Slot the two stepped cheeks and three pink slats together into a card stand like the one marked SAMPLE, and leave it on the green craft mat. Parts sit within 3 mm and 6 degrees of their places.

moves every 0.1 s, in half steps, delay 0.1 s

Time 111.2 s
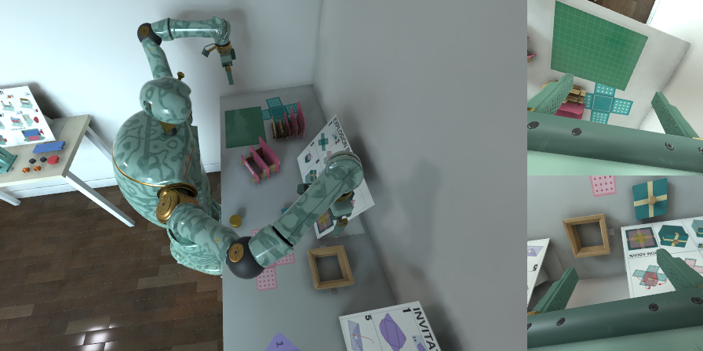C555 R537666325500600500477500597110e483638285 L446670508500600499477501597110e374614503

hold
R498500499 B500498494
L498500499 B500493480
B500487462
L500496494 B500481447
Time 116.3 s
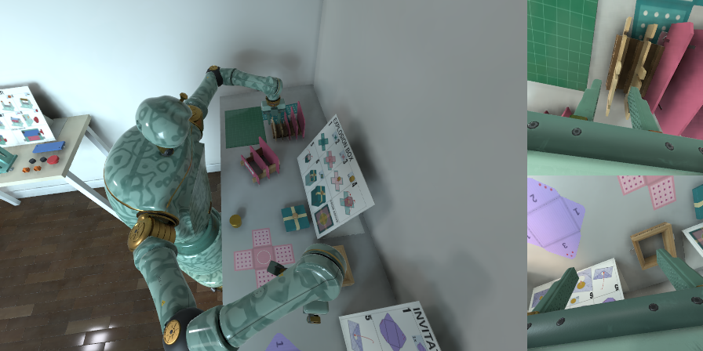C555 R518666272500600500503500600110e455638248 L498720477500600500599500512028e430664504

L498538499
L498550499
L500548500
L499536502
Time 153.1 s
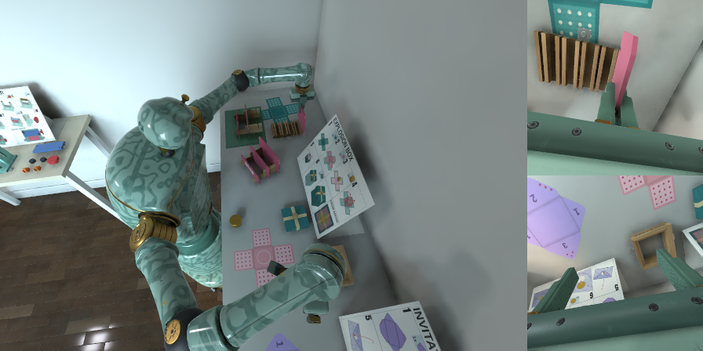C555 R519666272500600500503500600110e456638248 L532707488500600499599500512003e460661491

L421450516
L398474521500498500500
L392488521
L390492520
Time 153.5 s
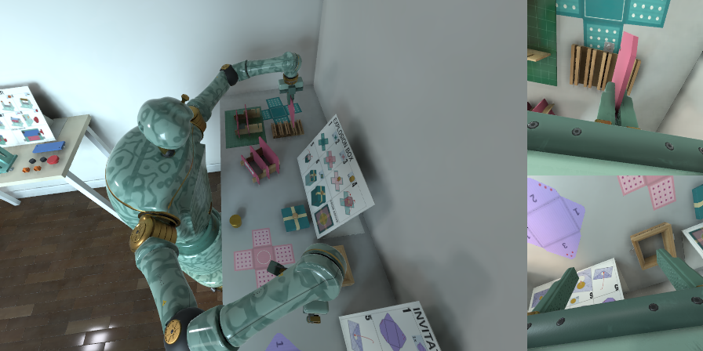C555 R518666272500600500503500600110e456638249 L514700492502600500599498512003e443660500

L388492520
L388492520
L388494520
L393494519
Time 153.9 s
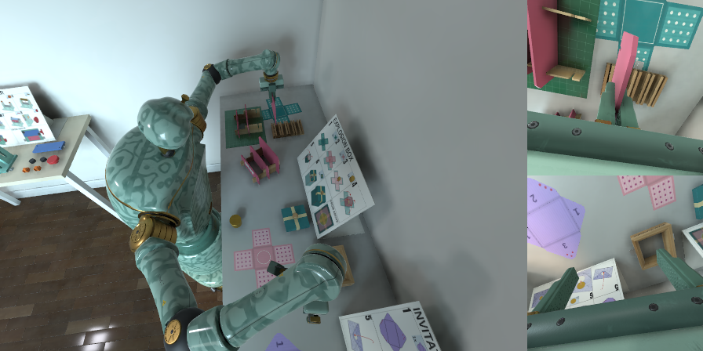C555 R518666272500600500503500600110e456638248 L492698497502600500599498512003e421662505

L399494519e411516502
L421494516e434516497
L448498510e457512496
L475500504
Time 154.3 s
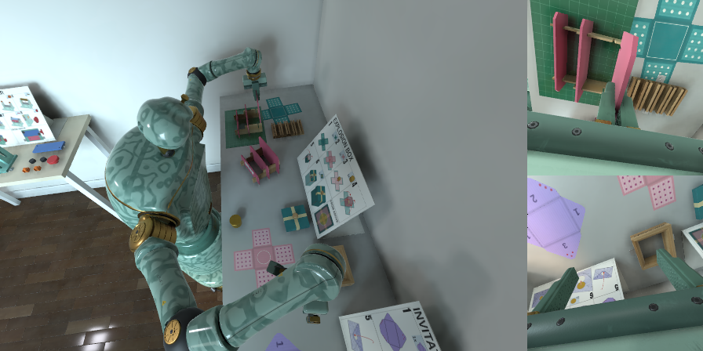C555 R518666272500600500503500600110e456638248 L475697500501600500599499512003e406665505

hold
L498498499
hold
L498502499
L498520499
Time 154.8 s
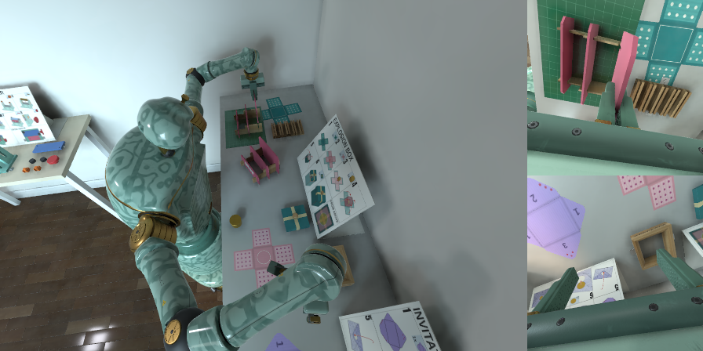C555 R518666272500600500503500600110e456638248 L474697500500600500599500512003e405665505

L498538499
L498548499
L498550499
L498542499
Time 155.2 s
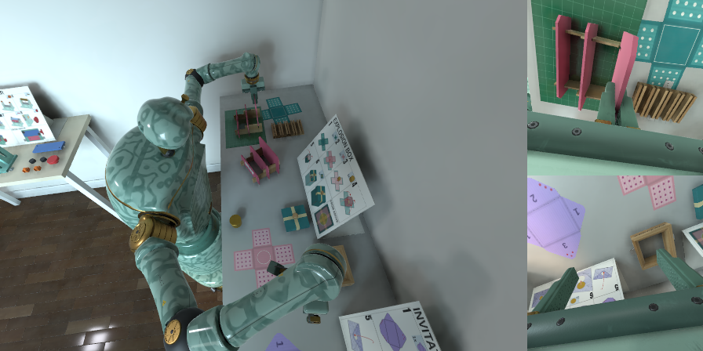C555 R518666272500600500503500600110e456638248 L474706500500600500599500512003e403667505

L498532499
L498522499
L498520499e500508500
L500522500e500510500
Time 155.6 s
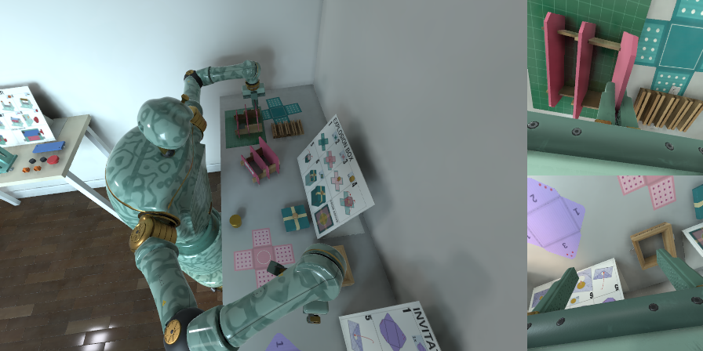C555 R518666272500600500503500600110e456638248 L474712500500600500599500512003e402668504

L498530499e496512501
L498532499
L498530499
L500518500
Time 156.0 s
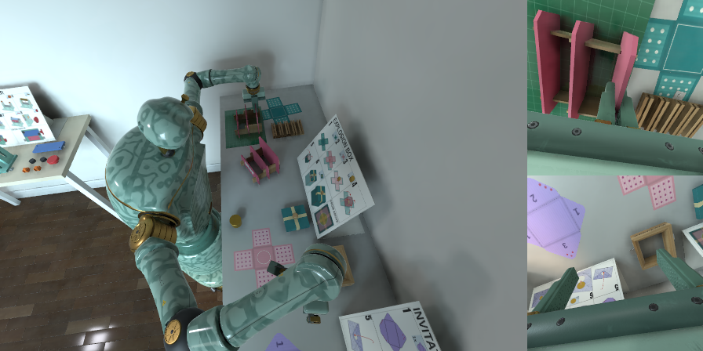C555 R518666272500600500503500600110e456638248 L474719500500600500599500512003e402670504

hold
hold
hold
L500500500
hold
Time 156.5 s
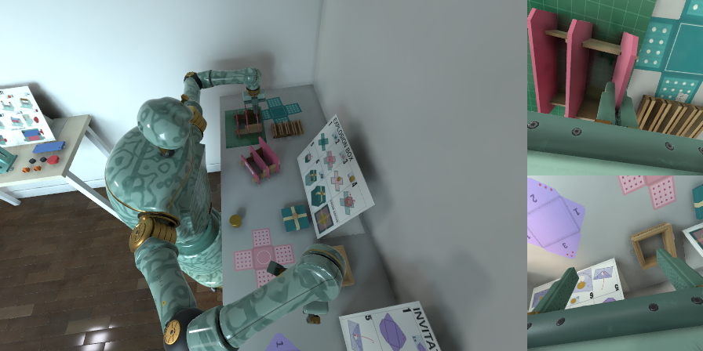C555 R518666272500600500503500600110e456638248 L474719500501600500599499512003e402670504

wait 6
L500500500500500500519
hold
hold
L498498499
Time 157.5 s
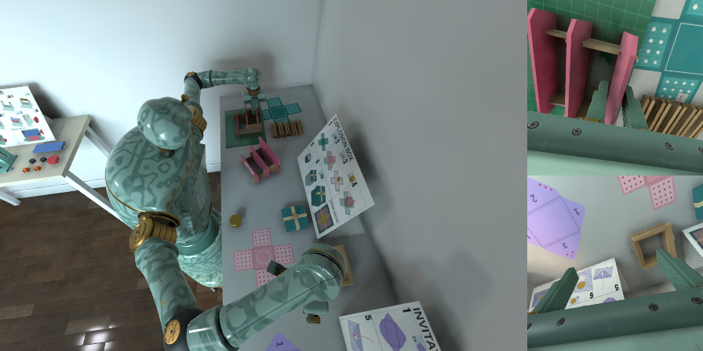C555 R518666272500600500503500600110e456638248 L475720500500600500599500512022e402670504

L498494499
L497484501
L497464501500500500503
L500432500
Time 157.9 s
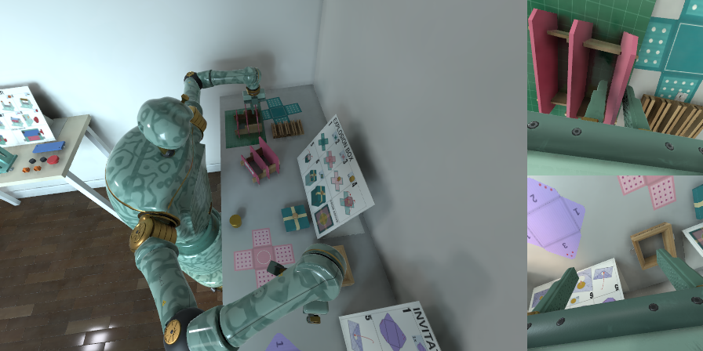C555 R518666272500600500503500600110e456638248 L474717500501600500599500512022e402669504

L501406498500500500540
L500392500500500500540e522478503
L500394500500500500540
L500420500500500500540
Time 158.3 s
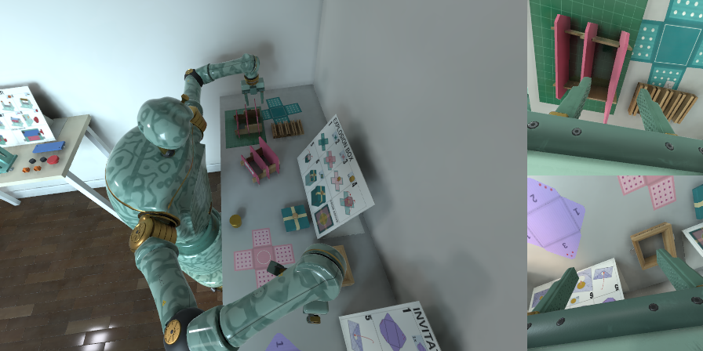C555 R518666272500600500503500600110e456638248 L474698500501600500599499512080e405665505

L500448500499500502516
L499476502e508486501
L500492500e500490500
hold
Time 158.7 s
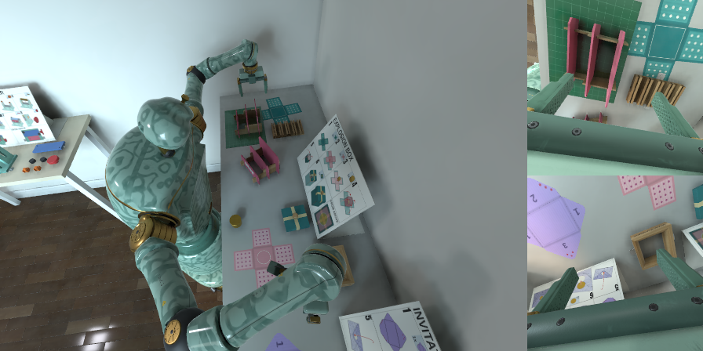C555 R518666272500600500503500600110e456638248 L474689500500600500599500512110e407662505

hold
hold
hold
hold
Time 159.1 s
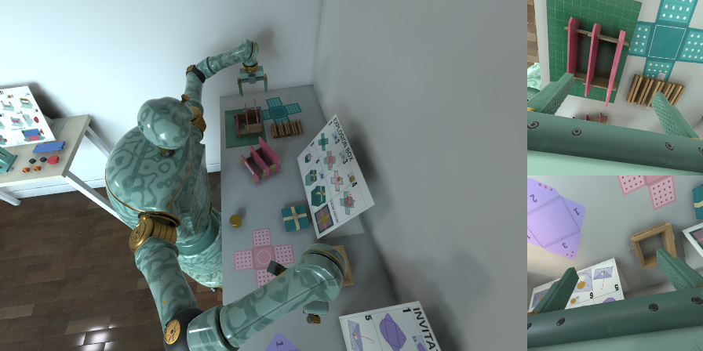C555 R518666272500600500503500600110e456638248 L474689500500600500599500512110e407662505

hold
hold
hold
hold
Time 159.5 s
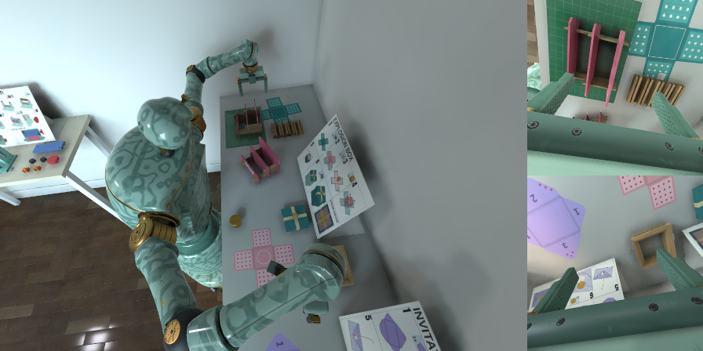C555 R518666272500600500503500600110e456638248 L474689500500600500599500512110e407662505

hold
hold
hold
hold
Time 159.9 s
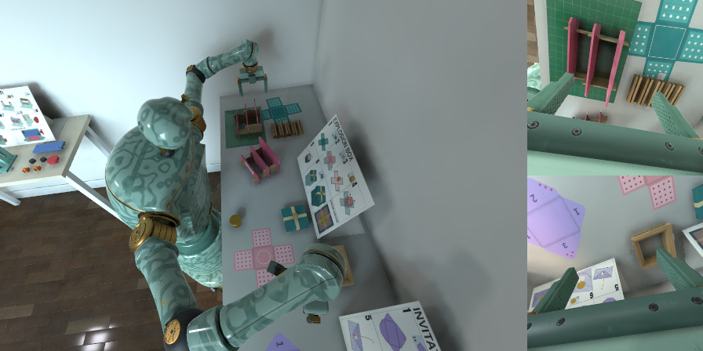C555 R518666272500600500503500600110e456638248 L474689500500600500599500512110e407662505

done
